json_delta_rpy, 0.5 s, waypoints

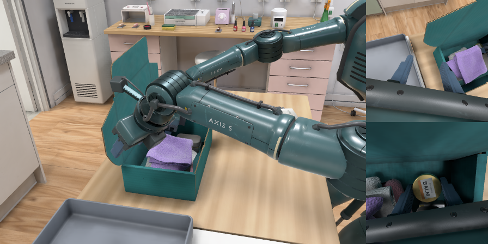R 644 17 828, 27 5 -96, 17 -98 0, 52. L 626 335 1021, 56 -31 -77, -49 -87 -1, 54. Base. Camera 368 877 1411, 21 -84 -50, -97 -22 -3

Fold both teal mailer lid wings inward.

{"right": {"position": {"x": 0.0, "y": 0.0, "z": 0.2}, "rotation": {"roll": 0.1, "pitch": 0.5, "yaw": 0.0}, "grip": 0.61}, "base": {"forward": 0.0, "left": -0.2, "turn_left": 0.0}}
